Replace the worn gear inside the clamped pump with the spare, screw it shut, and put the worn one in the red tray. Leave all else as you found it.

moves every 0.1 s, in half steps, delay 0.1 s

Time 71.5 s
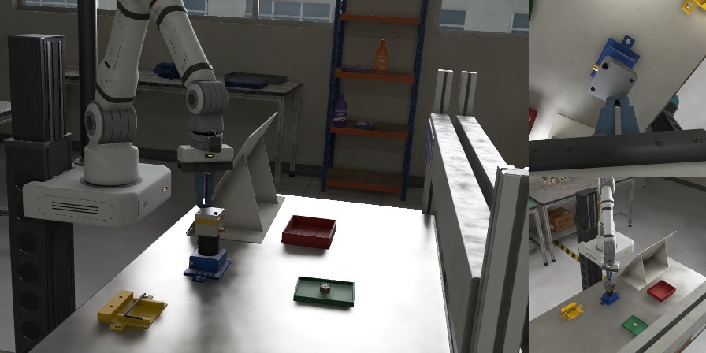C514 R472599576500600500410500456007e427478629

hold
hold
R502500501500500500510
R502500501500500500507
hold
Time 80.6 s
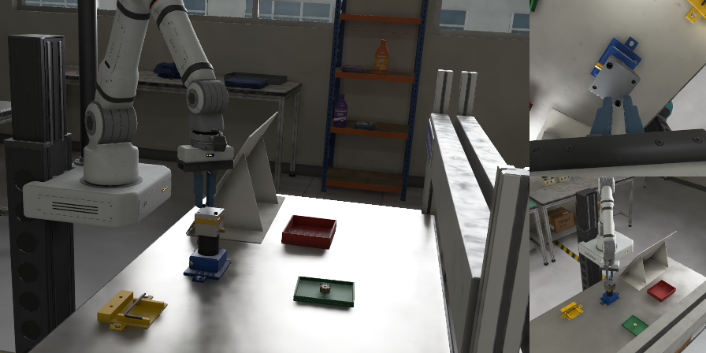C514 R472599576500600500412500452014e427478629

R500500503501558498500
R500500503501590498500
R500500500500600500500
R500500500500602500500
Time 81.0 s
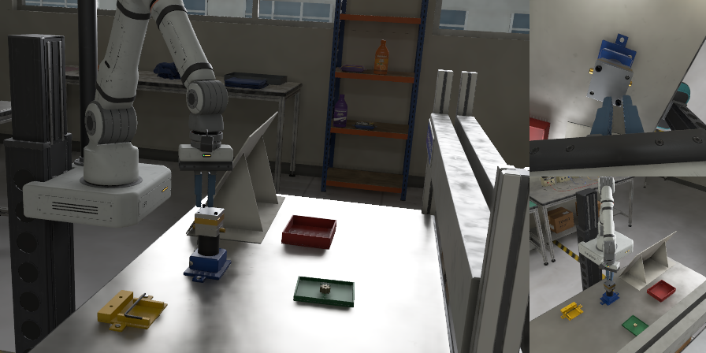C514 R472599576500600500401500489014e426478629

R500500500500604500500
R500498500500604500500
R500498500501602498500
R500500500501602498500
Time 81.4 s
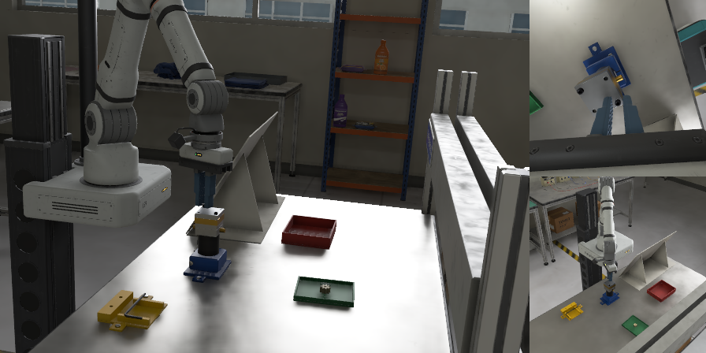C514 R472599576500600500421500562014e427478629

R500500500500604500500
R500500500500604500500
R500500500500604500500
R498500499501604498500
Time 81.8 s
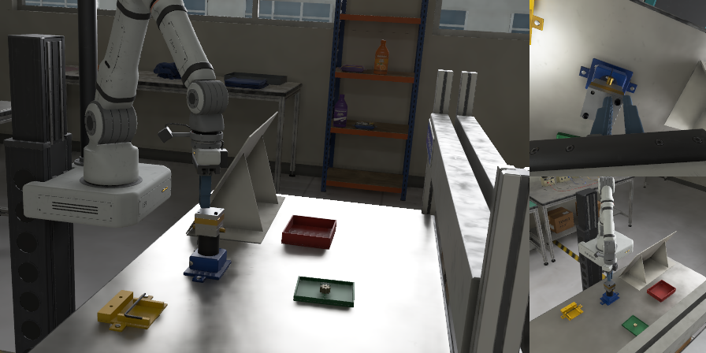C514 R472599576500600500488500599014e427478630

R500500500501602498500
R500500500502602501500
R500500500502604501500
R500500500500604500500
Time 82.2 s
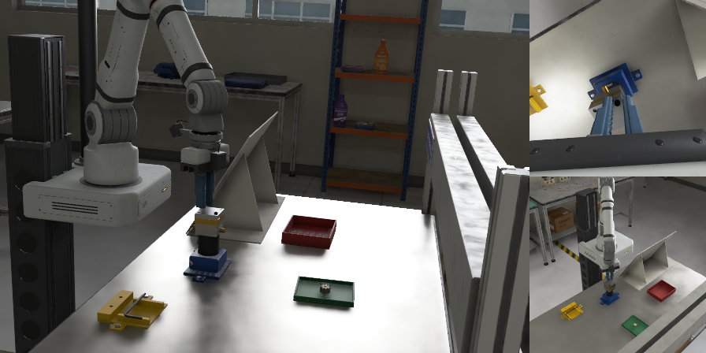C514 R472599576500600500561500579014e427478629

R500498500500602500500
R500498500500602500500
R500500500500604500500
R499500502500604497500
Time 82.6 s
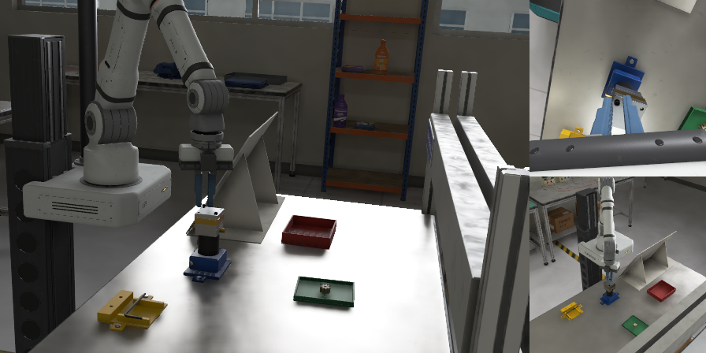C514 R472598576499600500599501513014e427478629

R500500500500602497500
R500500500500602500500
R500500500502604501500
R500500500500604500500
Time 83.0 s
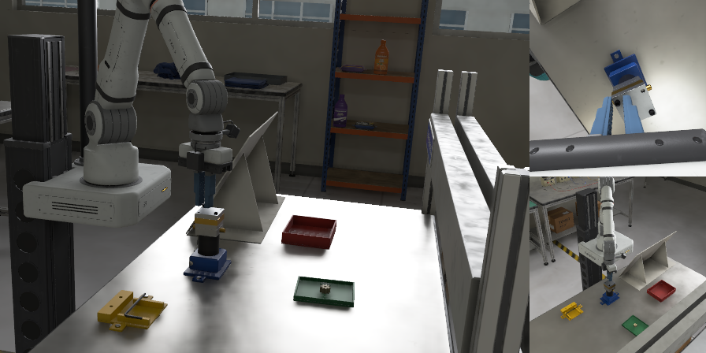C514 R472599576500600500580500440014e427478629

R500500500500604500500
R500500500500602500500
R500500500500602500500
R500498500498604499500
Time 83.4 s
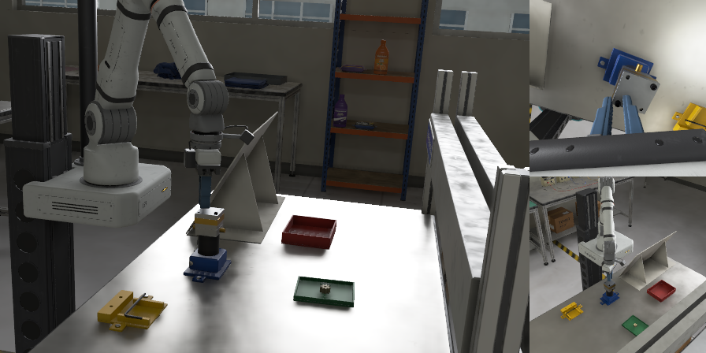C514 R472599576499600500514500401014e427478629

R500498500498604499500
R500500500500586500500
R500500500501546498500
R500500500500514500500
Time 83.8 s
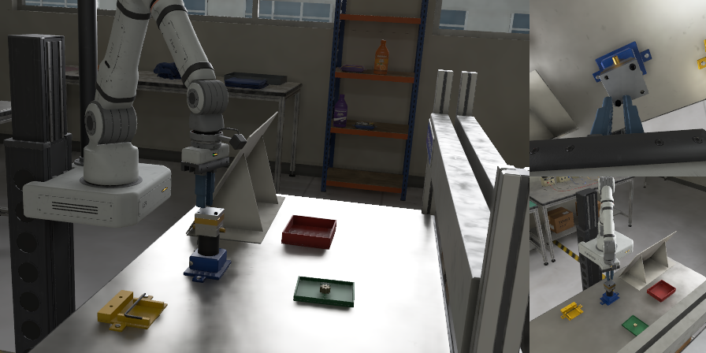C514 R472599576500600500444500417014e427478629

R499500502500502500500
hold
hold
R500498500500500500486
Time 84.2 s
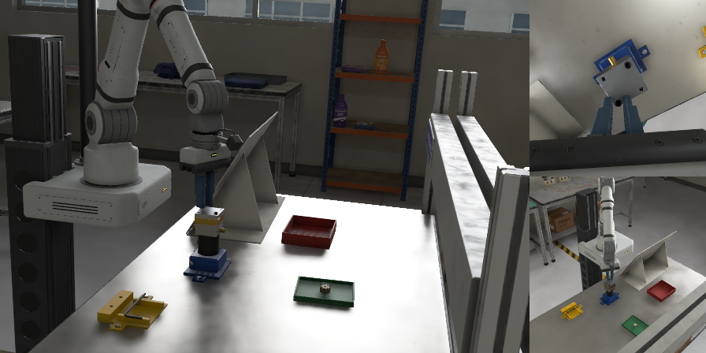C514 R472599576500600500439500421014e427478629

hold
hold
hold
hold
hold
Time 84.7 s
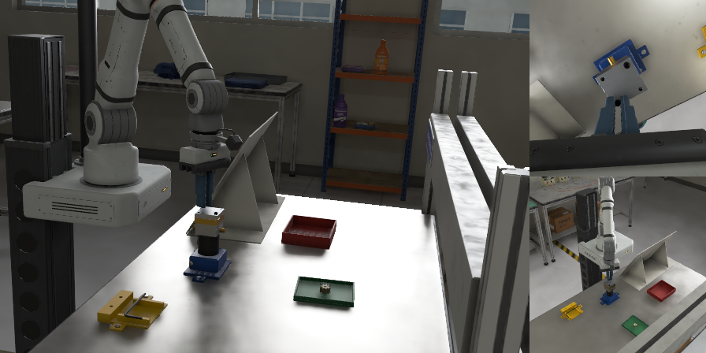C514 R472599576500600500439500421007e426478629

R502500501500484500500
R502500501500444500500
R502500501500410500500
R502500501500398500500
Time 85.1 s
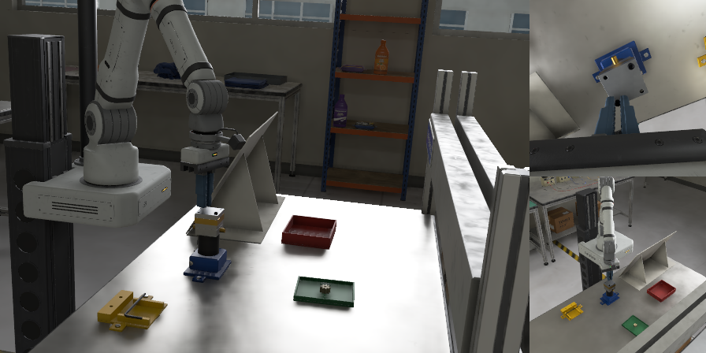C514 R472598576500600500455500411007e427478629

R502500501500396500500
R502500501500394500500
R500500500500394500500
R500500500500396500500
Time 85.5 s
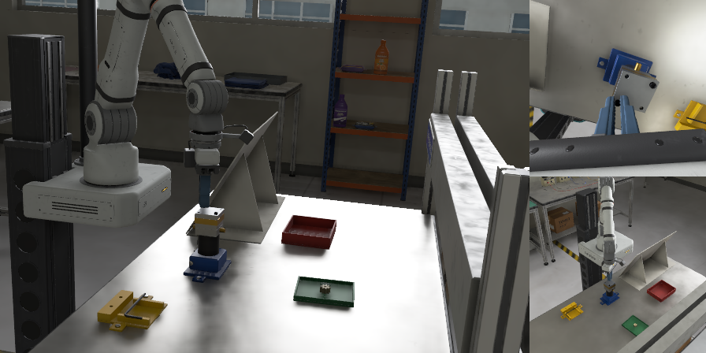C514 R472598576500600500530500405007e427478629

R500500500500398500500
R500500500500398500500
R500500500500396500500
R500500500499396502500
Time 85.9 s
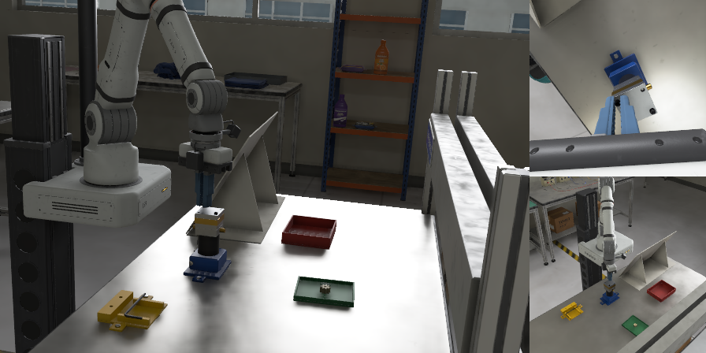C514 R472598576500600500588500453007e426478629

R500500500499396502500
R500500500500396500500
R502500501500398500500
R502500501500398500500
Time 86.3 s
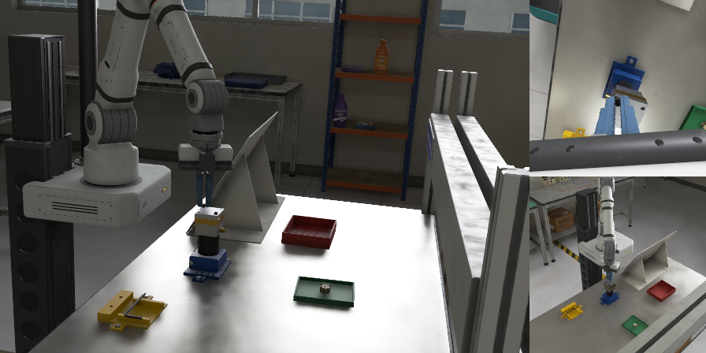C514 R472598576500600500595500530007e426478629

R503500500500396500500
R503500500500396500500
R502500501500398500500
R502500501500398500500
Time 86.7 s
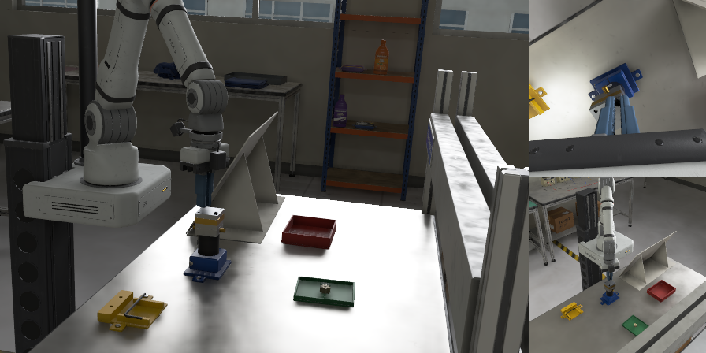C514 R472598576500600500547500588007e427478629

R502500501500396500500
R502500501500396500500
R502500501500396500500
R502500501500398500500
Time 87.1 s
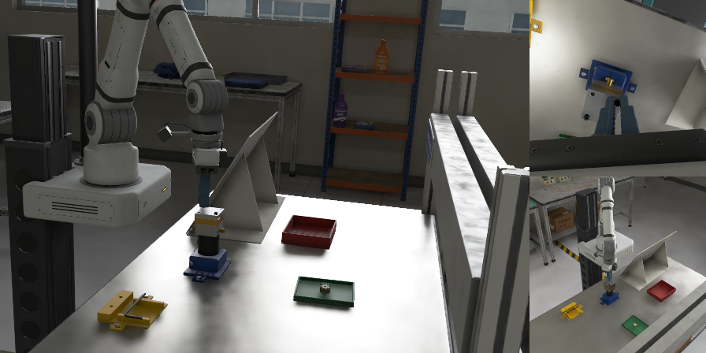C514 R472598576500600500471500596007e426478629

R502500501500398500500
R502500501500396500500
R502500501500396500500
R502500501500396500500
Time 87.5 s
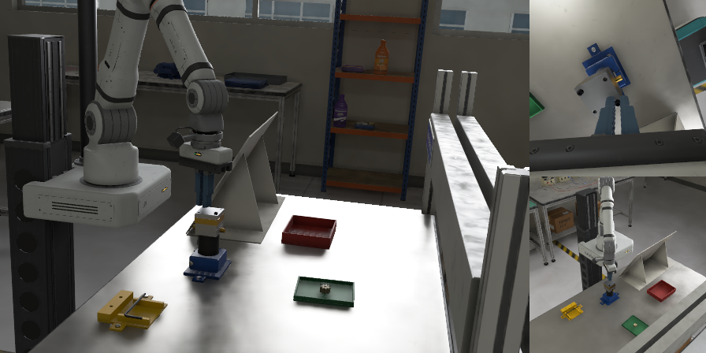C514 R472598576500600500412499548007e427478629

R502500501500398500500
R502500501500398500500
R502500501500412500500
R502500501500452500500
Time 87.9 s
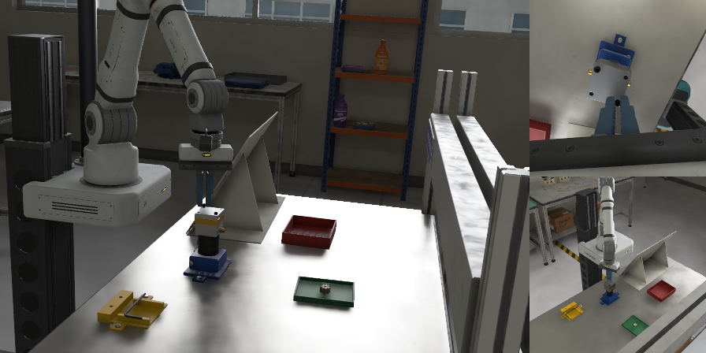C514 R472598576499600500404500472007e427478629

hold
hold
R502500501501500498510
R502500501501500498507
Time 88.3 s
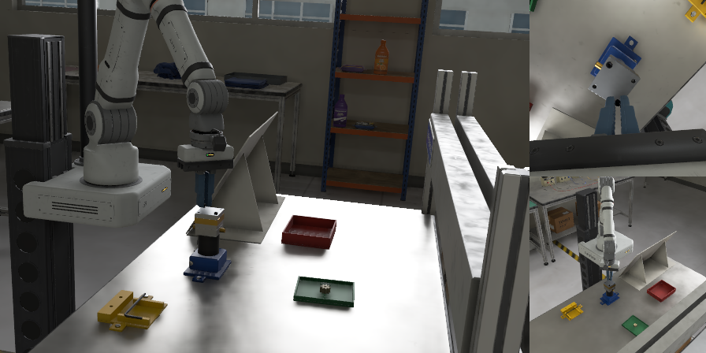C514 R472598576499600500412500452007e427478629

R502500501500502500500
R500500500
R498500499500504500500
R498500499500536500500
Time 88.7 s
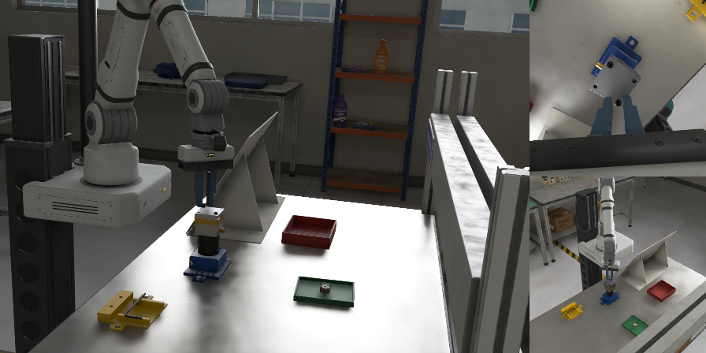C514 R472598576500600500412500453014e427478629

R500500500500576500500
R502500501500598500500
R500500500500602500500
R500500500500602500500
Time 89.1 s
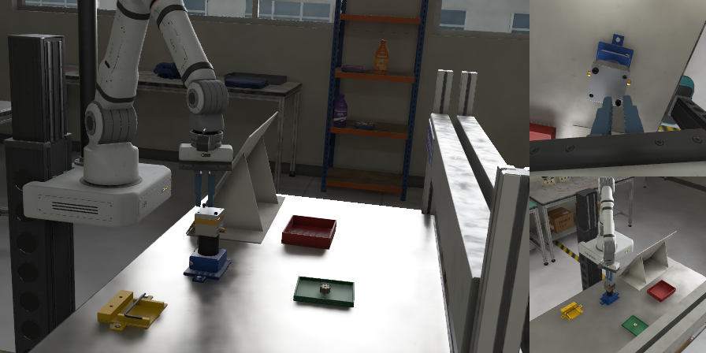C514 R472598576500600500400500498014e427478629

R500500500500604500500
R500500500500604500500
R500500500500604500500
R500498500500602500500
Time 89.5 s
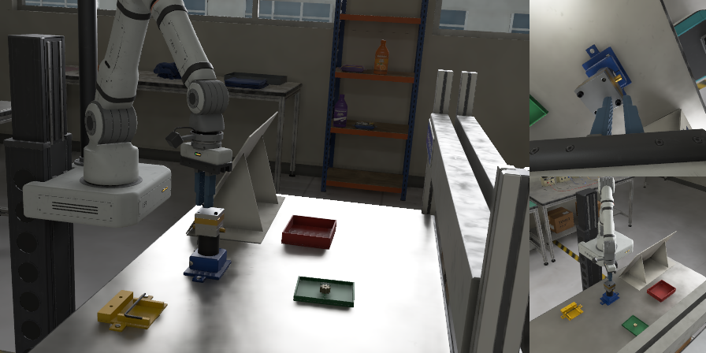C514 R472598576500600500428500569014e427478629

R500498500500602500500
R500500500500604500500
R500500500501604498500
R500500500501602498500
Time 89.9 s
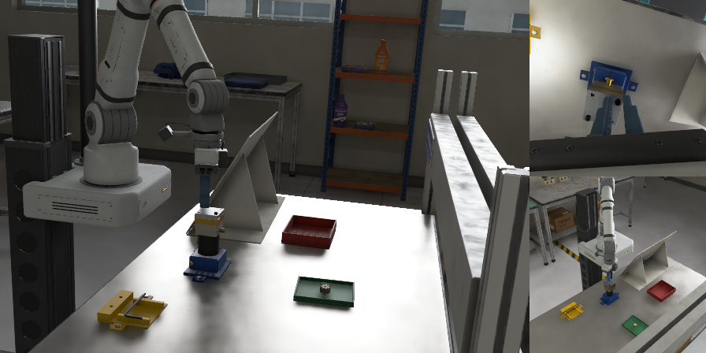C514 R472598576499600500497500600014e427478629

R499500502500602500500
R499500502500604500500
R500500500500604500500
R498500499500604500500
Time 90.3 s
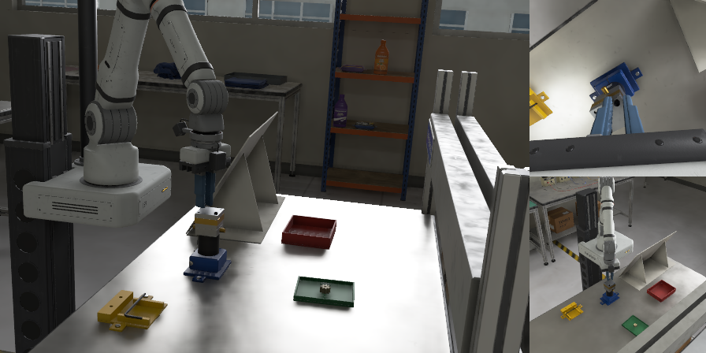C514 R472598576500600500568500573014e426478629

R500500500500602500500
R500498500500602500500
R500498500501604498500
R500500500501604498500
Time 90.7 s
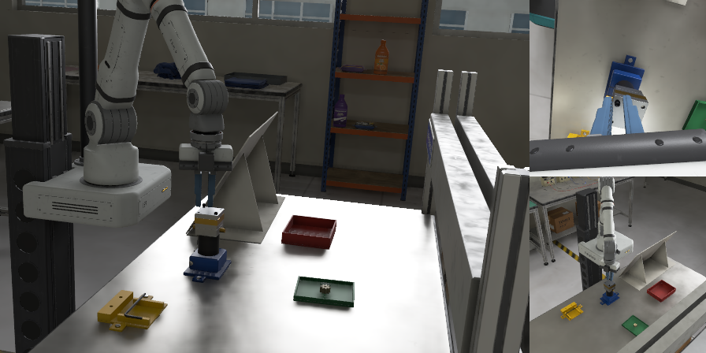C514 R472598576500600500600500504014e427478629

R500500500500604500500
R500500500500602500500
R500500500500602500500
R500500500500604500500
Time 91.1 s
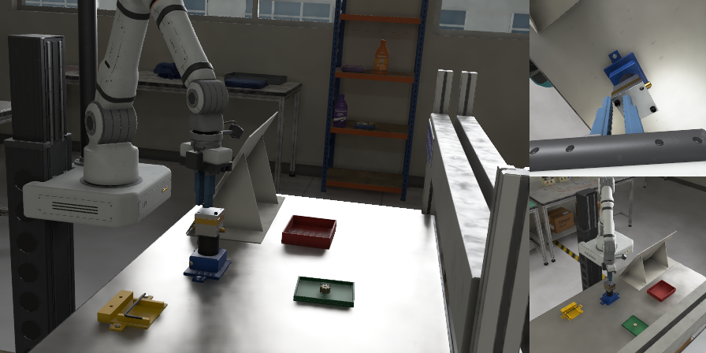C514 R472598576500600500574500432014e427478629

R500500500500604500500
R500500500500602500500
R500500500500602500500
R500500500500604500500
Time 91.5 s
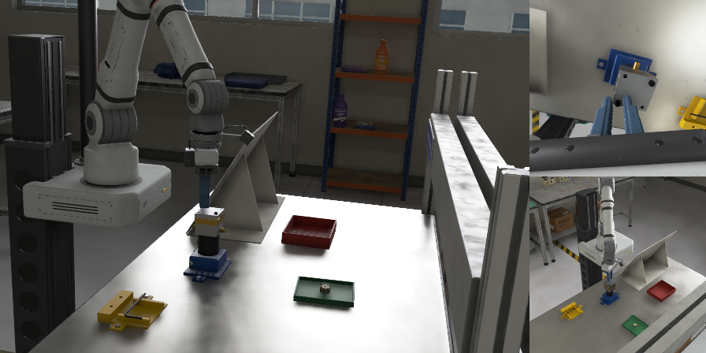C514 R472598576500600500504500400014e427478629

R500498500500602500500
R500498500498568499500
R500500500498526499500
hold
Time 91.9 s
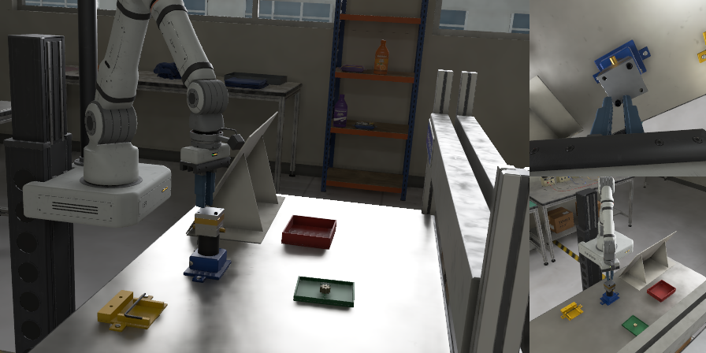C514 R472598576500600500441500419014e426478629

hold
R500500500500500500486
hold
hold
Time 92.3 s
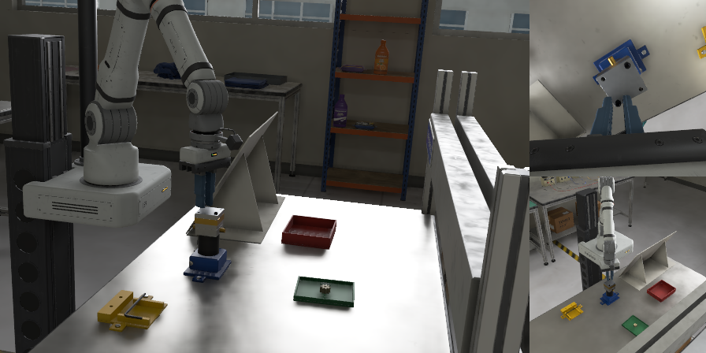C514 R472598576500600500439500421011e426478629

hold
R500498500500496500500
R500498500500464500500
R500498500500422500500
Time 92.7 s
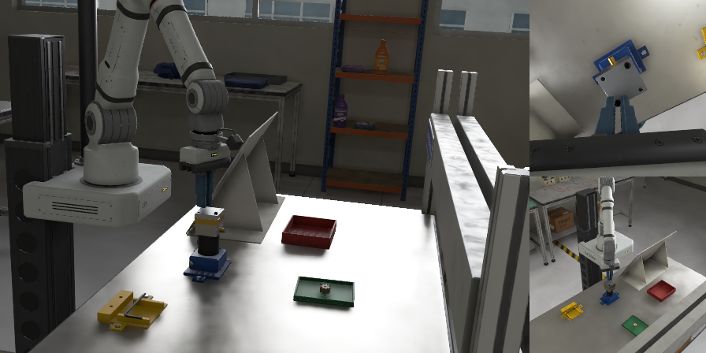C514 R472598576500600500443500418007e426478629

R500498500500400500500
R500498500500394500500
R500498500500394500500
R500498500499394502500
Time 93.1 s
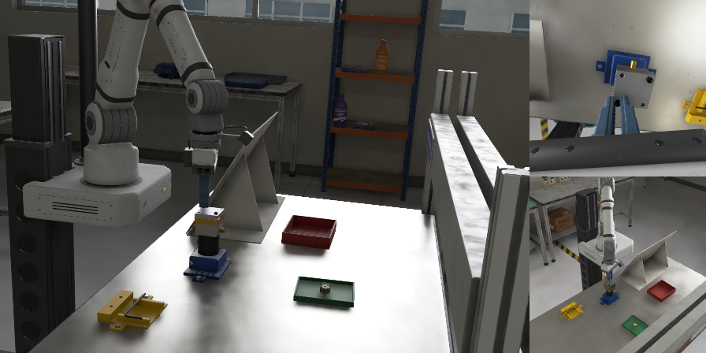C514 R472598576500600500514500401007e426478629

R500500500499394502500
R500500500500394500500
R500500500500394500500
R500500500500394500500
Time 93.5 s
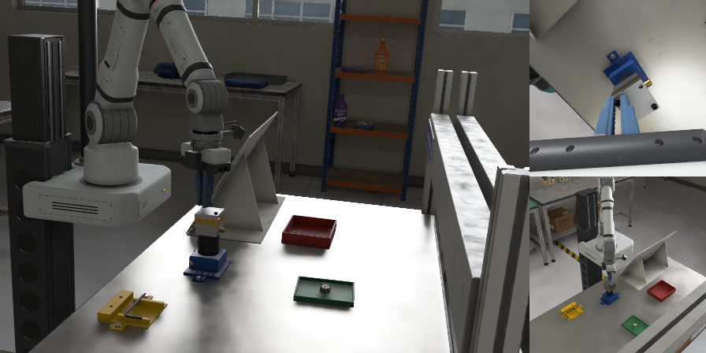C514 R472598576500600500581500441007e426478629

R500500500500394500500
R500500500500394500500
R501500498499394502500
R500500500499394502500
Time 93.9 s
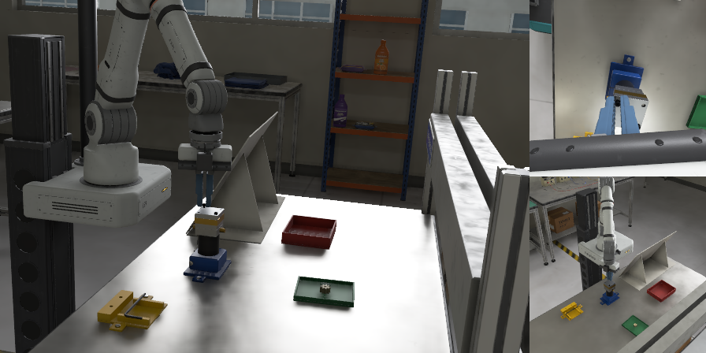C514 R472598576500600500599500517007e426478629

R500500500500392500500
R500500500500392500500
R500500500500394500500
R500498500500398500500
